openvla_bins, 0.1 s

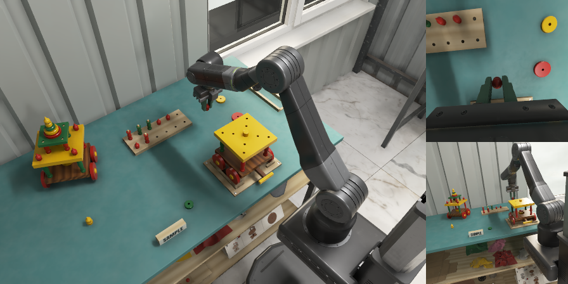R -25 -146 1417, -7 59 81, 79 -46 40, 19. Base. Camera 1131, 0 -65 -76

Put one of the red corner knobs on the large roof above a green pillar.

142 130 117 128 128 128 22 128 128 128
